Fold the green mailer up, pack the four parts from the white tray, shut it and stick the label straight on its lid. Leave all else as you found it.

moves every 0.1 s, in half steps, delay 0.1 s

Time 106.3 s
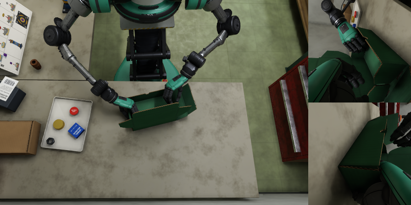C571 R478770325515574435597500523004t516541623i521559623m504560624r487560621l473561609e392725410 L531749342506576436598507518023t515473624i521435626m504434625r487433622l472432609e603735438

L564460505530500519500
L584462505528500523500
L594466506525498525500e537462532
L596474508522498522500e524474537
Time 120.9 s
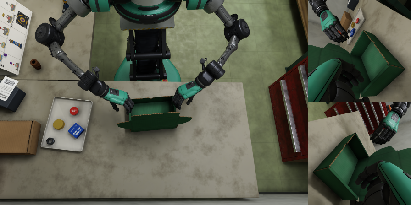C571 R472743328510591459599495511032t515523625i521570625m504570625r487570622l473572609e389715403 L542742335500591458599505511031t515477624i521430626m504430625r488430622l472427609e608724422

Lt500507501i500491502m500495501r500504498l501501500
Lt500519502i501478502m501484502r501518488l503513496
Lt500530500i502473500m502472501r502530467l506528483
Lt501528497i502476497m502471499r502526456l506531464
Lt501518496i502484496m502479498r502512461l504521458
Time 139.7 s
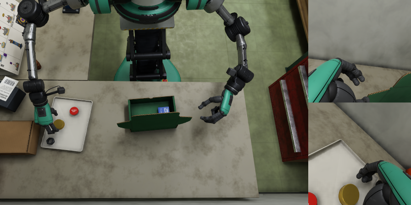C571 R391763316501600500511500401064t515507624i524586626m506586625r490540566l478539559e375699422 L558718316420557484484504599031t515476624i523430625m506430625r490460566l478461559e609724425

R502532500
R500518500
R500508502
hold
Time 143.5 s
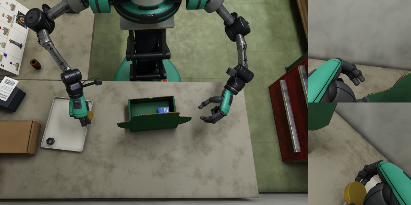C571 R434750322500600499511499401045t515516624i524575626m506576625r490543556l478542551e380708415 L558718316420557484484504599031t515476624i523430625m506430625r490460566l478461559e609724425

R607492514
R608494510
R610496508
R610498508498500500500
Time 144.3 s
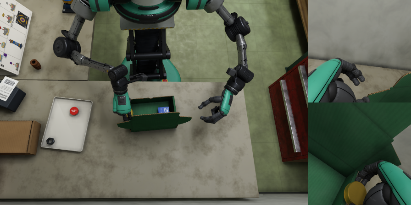C571 R480748326500600498511498401045t515516624i524575626m506576625r490543556l478542551e407726394 L558718316420557484484504599031t515476624i523430625m506430625r490460566l478461559e609724425

R601510513e580514470
R587522512e568514483
R568540507e551514495
R544556507500500498500
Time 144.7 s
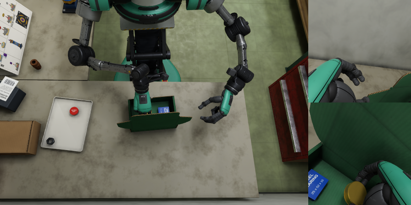C571 R501751328500600498511498401045t515516624i524575626m506575625r490543556l478542551e424729387 L558718316420557484484504599031t515476624i523430625m506430625r490460566l478461559e609724425

R522566504
R508562501
R502552500
R500536500
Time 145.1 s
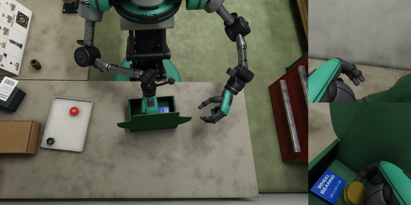C571 R507764329500600498511498401045t515516624i524575626m506575625r490543556l478542551e428733390 L558718316420557484484504599031t515476624i523430625m506430625r490460566l478461559e609724425

R500522502
R498510502
R498504500
hold
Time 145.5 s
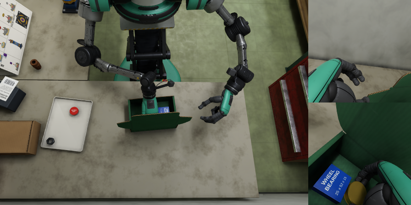C571 R508769329501600498511498401045t515516624i524575626m506576625r490543556l478542551e428734391 L558718316420557484484504599031t515476624i523430625m506430625r490460566l478461559e609724425

hold
Rt501512498i500494499m500494498
Rt500504500i500498500m500498500
Rt500499500i500501500m500501500
Rt500499500i500502500m500501500
Rt500498500i500502500m500502500
Rt500498500i500502500m500503500
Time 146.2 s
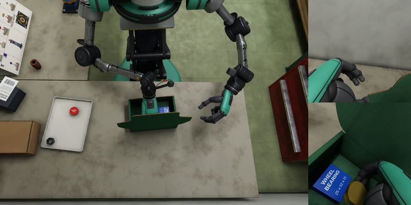C571 R507770329501600498511498401048t515514624i524577626m506577625r490543556l478542551e428735391 L558718316420557484484504599031t515476624i523430625m506430625r490460566l478461559e609724425

Rt500495500i500506500m500505500r500499501l500499501
Rt500497500r500499502
Rt500499500m500503500r500498506l501498505
Ri499501500r500499504l501499504
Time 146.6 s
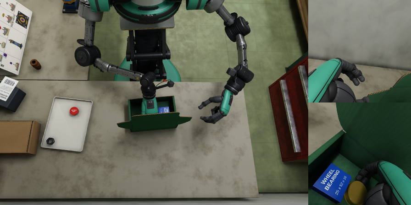C571 R507770329501600498511498401056t515510624i524582626m506581625r490542557l478541552e428735392 L558718316420557484484504599031t515476624i523430625m506430625r490460566l478461559e609724425

R500496500l501498504
R500490500r500498503l500499504
R500478500r500498504l500500504
R500456500
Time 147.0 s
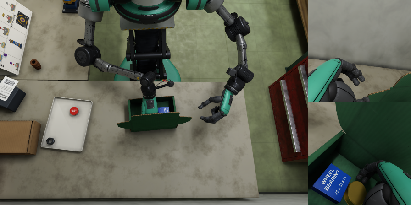C571 R507769329501600498511498401057t515511624i523583626m506582625r490541561l479539557e428734391 L558718316420557484484504599031t515476624i523430625m506430625r490460566l478461559e609724425

R498434500r500500502e502480480
R490422501r500501501e494476477
R474424501r500501501
R445442502
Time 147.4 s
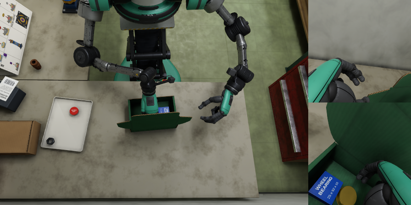C571 R507757329501600498511498401057t515511624i523583626m506582625r490539565l478539559e427731388 L558718316420557484484504599031t515476624i523430625m506430625r490460566l478461559e609724425

R421462502
R401482499
R394490496
R392496494e411476539
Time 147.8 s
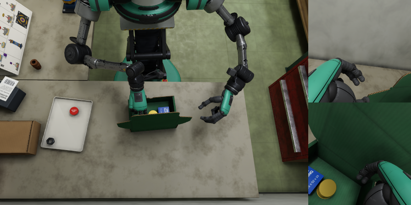C571 R492748329501600498511498401057t515511624i523583626m506582625r490540566l479539560e416728390 L558718316419557484484504599031t515476624i523430625m506430625r490460566l478461559e609724425

R392498490
R393498488
R393498486
R393498482500498502500
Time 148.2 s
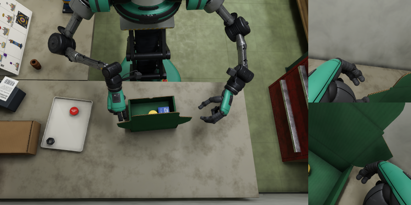C571 R469747327501600498511498401057t515511624i523583626m506582625r490540566l479539560e398723400 L558718316419557484484504599031t515476624i523430625m506430625r490460566l478461559e609724425

R394500478500494504500
R396502473498488504500
R399502465497484506500
R400500459497480506500
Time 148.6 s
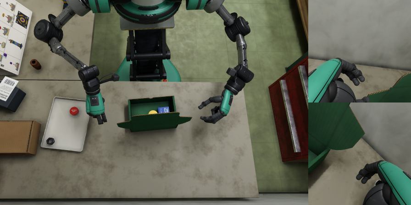C571 R446748323499600498516498401057t515511624i523583626m506582625r490540566l479539560e385714410 L558718316419557484484504599031t515476624i523430625m506430625r490460566l478461559e609724425

R402500457497478508500
R402502457497476508500
R402502457497476508500
R402500455497476508500
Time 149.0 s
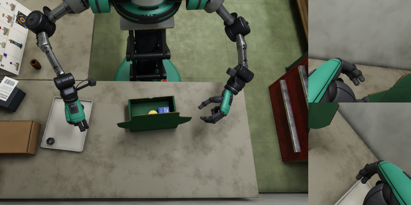C571 R425748314495600496532498405057t515511624i523583626m506582625r490540566l479539560e380707414 L558718316420557484484504599031t515476624i523430625m506430625r490460566l478461559e609724425

R402502457497476508500
R402504457497476508500
R402504457497476508500
R406502460497478508500
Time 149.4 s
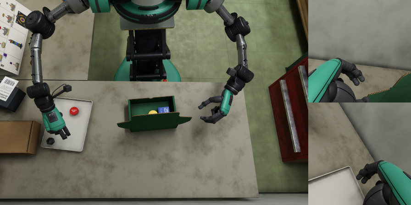C571 R404748305491599493547498412057t515511624i523583626m506582625r490540566l479539560e381706411 L558718316420557484484504599031t515476624i523430625m506430625r490460566l478461559e609724425

R413502464497480508500
R435502473497484508500
R458502481499490506500
R479500492500494504500
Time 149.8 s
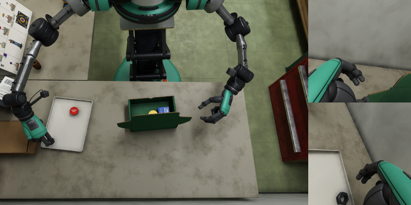C571 R386749297488599490560499420057t515511624i523583626m506582625r490540566l479539560e386707402 L558718316420557484484504599031t515476624i523430625m506430625r490460566l478461559e609724425

R492498497
hold
hold
R500510500500494500500t500503500i500498500m500497500
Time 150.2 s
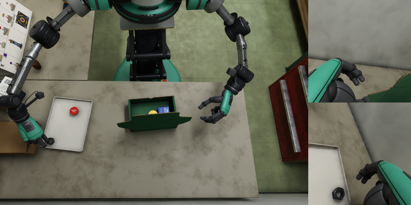C571 R383749296487598489562500422057t515511624i523583626m506582625r490540566l479539560e387707400 L558718316420557484484504599031t515476624i523430625m506430625r490460566l478461559e609724425

R502522500498488502500t500505500i500495500m500495500
R504536500498478502500
R504546500498472502500t500501500i500499500m500499500
R504548498498474502500t500506499i500497499m500497499r500500499l500500499
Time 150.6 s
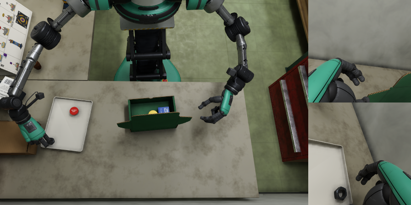C571 R383753296487598487569500427049t515515624i523579626m506578625r490540566l479539560e389708399 L558718316420557484484504599031t515476624i523430625m506430625r490460566l478461559e609724425

R502548498498480502500t500501500i500499500m500499500r500500501l501500500
R500546500498488502500t500506500i500496500m500497500r500500499l500500499
R500542502t500499500i501500500m500501500r500500501l500500501
R500532502m500501500
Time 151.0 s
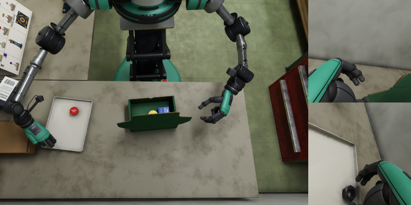C571 R384763295488598484579500439044t515518624i523577625m506576625r490540566l479539559e393710395 L558718316420557484484504599031t515476624i523430625m506430625r490460566l478461559e609724425

R500524500i500501500
hold
R502504500
hold
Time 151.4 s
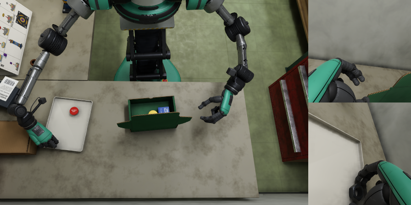C571 R384769295488598483579500439045t515517624i524577625m506577625r490540566l478539560e395712394 L558718316420557484484504599031t515476624i523430625m506430625r490460566l478461559e609724425

hold
Rt500503500i500497500m500498500
Rt500505500i500495500m500495500
Ri500495500
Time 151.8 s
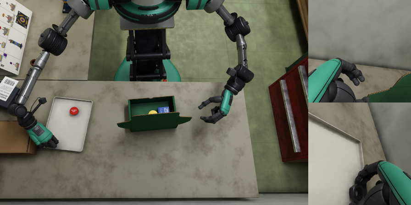C571 R384769296488598483579500439043t515518624i523575625m506576625r490540566l478539560e395712394 L558718316420557484484504599031t515476624i523430625m506430625r490460566l478461559e609724425

Rt500504500i500495500m500496500
Rt500503500i500495500m500496500
Rt500503500i500495500m500496500
Rt500503500i500495500m500496500
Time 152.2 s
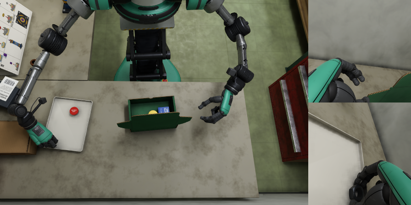C571 R384769296488598483579500439032t515523624i523569625m506571625r490540566l478539560e395712394 L558718316420557484484504599031t515476624i523430625m506430625r490460566l478461559e609724425

Rt500504500i500495500m500495500
Rt500499500i500499500m501500500
Rt500506499i500498499m500499499r500500499l501500499
Rt501512497i499496498m500497498r500500497l501500497
Rt501516497i499493498m500494498
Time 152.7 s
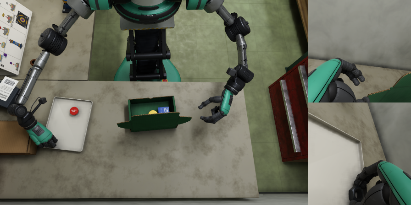C571 R384769296488598483579500439030t515523624i524567626m506569625r490540566l479539560e395712394 L558718316420557484484504599031t515476624i523430625m506430625r490460566l478461559e609724425

Rt501513497m500494498r500500497
Rt501513497i499492498m500493498r500500497l500500498
Rr500500497l500500498
Rr500500497l501500498
Rr500500497l501501498
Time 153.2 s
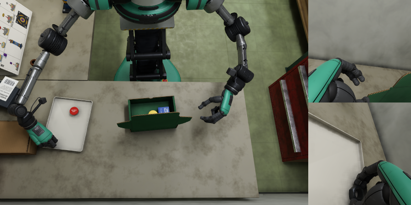C571 R384769296488598483579500439027t515525624i524567625m507568625r490540561l479540556e395712394 L558718316420557484484504599031t515476624i523430625m506430625r490460566l478461559e609724425

R500496500
R500490500r500501497l500500498
R500480502l500500498
R504462504500506500500
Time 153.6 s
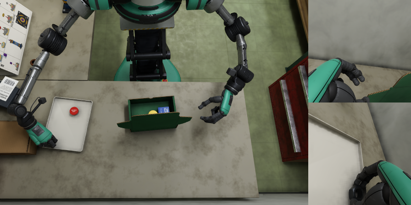C571 R384768295488598484579500439027t515525624i524567625m507568625r491540558l479540553e394712394 L558718316420557484484504599031t515476624i523430625m506430625r490460566l478461559e609724425

R507446507500512500500e467486529
R523440515500522500500r499501499l500501499
R542448525502530500500
R567462531502534498500
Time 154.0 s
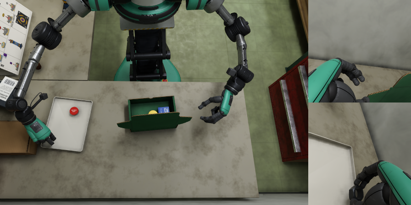C571 R387757298485598485571500430027t515525624i524567625m507568625r490541557l479541552e388710400 L558718316420557484484504599031t515476624i523430625m506430625r490460566l478461559e609724425

R587474536500534498500r500502499l500501499
R600484541500534498500
R604488543502534498500
R606490542502536498500
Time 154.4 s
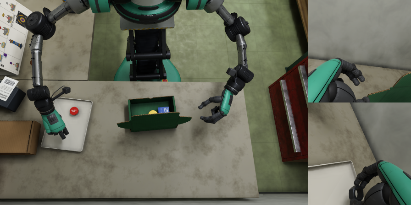C571 R406753306483598490552500414027t515525624i524567625m507568625r490543556l478542551e381707411 L558718316419557484484504599031t515476624i523430625m506430625r490460566l478461559e609724425

R604488542500536498500
R604490542502536496500
R602490541502536496500
R602490541502536498500
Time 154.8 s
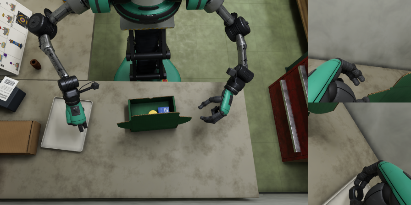C571 R428751315482598496528501404027t515525624i524567625m507568625r490543555l478542551e382709411 L558718316420557484484504599031t515476624i523430625m506430625r490460566l478461559e609724425

R600490541502534500500
R599490537502536500500
R595494532502536498500
R590496526502536498500
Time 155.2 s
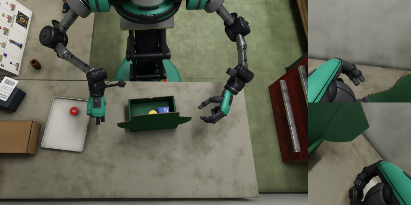C571 R449749323482598501502501400027t515525624i524567625m507568625r490543555l478542551e392719403 L558718316420557484484504599031t515476624i523430625m506430625r490460566l478461559e609724425

R584498521502538500500
R580498521502538500500
R580498521502536500500
R574498518502530500500e580510464
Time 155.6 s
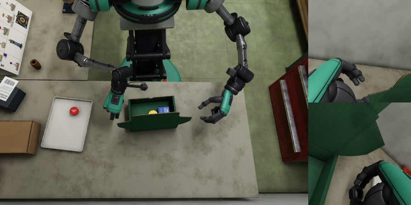C571 R466749328484598506475502403027t515525624i524567625m507568625r490543555l478542551e409727393 L558718316420557484484504599031t515476624i523430625m506430625r490460566l478461559e609724425

R571498514500524498500e546464447
R569500514500520498500e522422430
R575504512502514500500e535420433
R585512511502508500500e558440450
